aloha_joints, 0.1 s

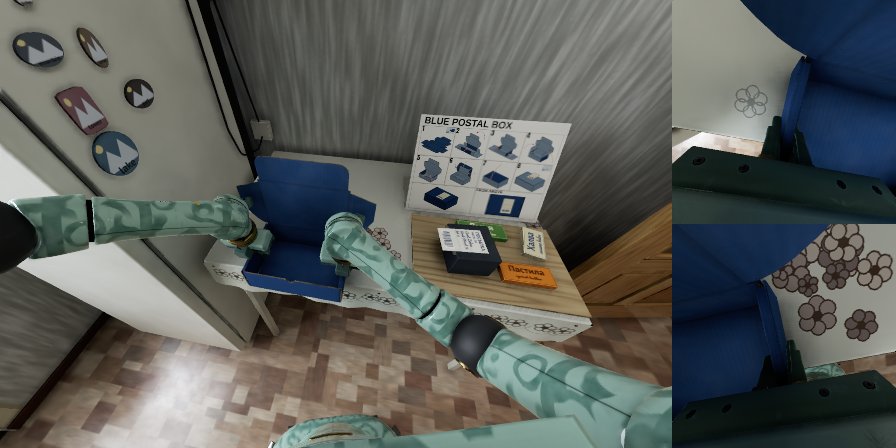R joints 37 6 -45 91 55 -124 103, 489 -67 772, 24 -7 -97, -27 -96 0, 9. L joints 91 30 -117 85 88 -57 64, 554 165 781, 24 -7 -97, -29 -96 0, 10. Torso joints 303. Base. Head -6 49. Camera 155 -8 1336, 66 -6 -75, -10 -100 0
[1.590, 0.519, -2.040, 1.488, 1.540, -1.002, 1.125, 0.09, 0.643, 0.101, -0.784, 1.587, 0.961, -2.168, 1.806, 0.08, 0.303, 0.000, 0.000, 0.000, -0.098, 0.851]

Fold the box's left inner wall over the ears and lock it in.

[1.557, 0.503, -2.042, 1.441, 1.535, -0.982, 1.086, 0.06, 0.644, 0.108, -0.784, 1.589, 0.966, -2.154, 1.790, 0.00, 0.301, 0.000, 0.000, 0.000, -0.097, 0.851]
